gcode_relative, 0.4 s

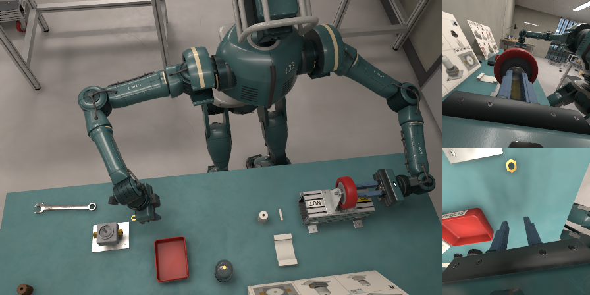R 373 -436 70, 2 25 -97, -100 6 0, 32. L 497 192 166, -12 -99 3, -99 12 -2, 17. Base. Camera 778 -345 1204, -45 14 -88, 25 97 2

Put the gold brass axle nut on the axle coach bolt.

T1 G91 G1 X-17.9 Y-70.4 Z-21.8 A-11.5 B0.8 C-1.6 S31.6
